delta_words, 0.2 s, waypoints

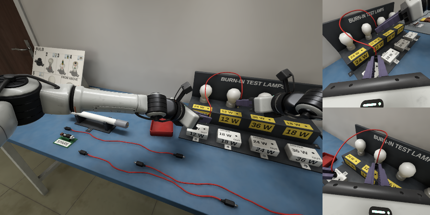R 334 315 519, -15 50 85, 98 0 18, 12. L 178 354 461, 75 50 43, 50 0 -86, 12. Base. Camera 453, 0 55 84, 100 0 0

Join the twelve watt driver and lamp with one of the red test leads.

R right 1 down 5 near 1 close 12 L left 1 down 5 away 1 tipaway 1 tipright 1 close 12 B500500500
